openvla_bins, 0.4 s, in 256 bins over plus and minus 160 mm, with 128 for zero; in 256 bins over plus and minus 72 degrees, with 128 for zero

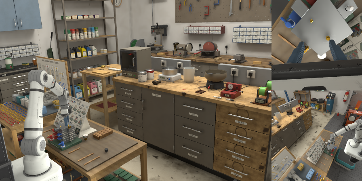R -534 249 1921, 5 96 28, -12 -27 96, 60. Base. Camera 954, -5 -96 -29

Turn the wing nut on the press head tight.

142 126 133 126 91 117 138 128 128 128
